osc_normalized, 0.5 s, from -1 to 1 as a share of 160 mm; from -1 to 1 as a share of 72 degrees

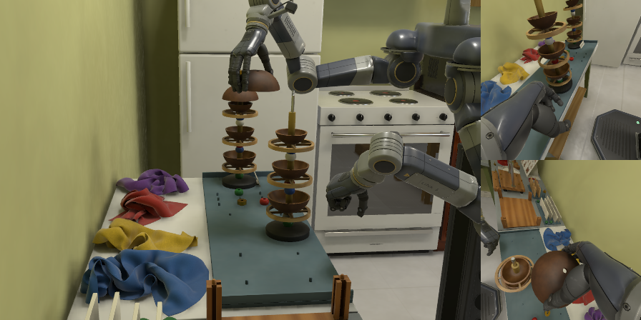R 553 -6 411, -20 6 -98, 71 70 -11, 96, tips 15 -13 122, 21 108 123, 4 110 124, -13 106 121, -28 101 104. L 354 217 140, -29 -31 -91, -72 70 0, 19, tips 15 -23 125, 16 -71 125, 6 -43 74, -10 -40 66, -22 -39 60. Base. Camera 747 1347 601, -11 -95 -28, -99 11 1

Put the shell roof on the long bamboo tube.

[-0.458, 0.354, 0.092, 0.006, -0.001, 0.098, -0.92, 0.003, -0.006, 0.000, -0.006, 0.005, 0.000, -0.003, -0.007, 0.001, 0.002, -0.012, 0.002, 0.000, 0.000, 0.000, 0.000, 0.000, 0.000, 0.000, 0.000, 0.000, 0.60, 0.000, 0.000, 0.000, 0.000, 0.000, 0.000, 0.000, 0.000, 0.000, 0.000, 0.000, 0.000, 0.000, 0.000, 0.000, 0.000, 0.000, 0.000]
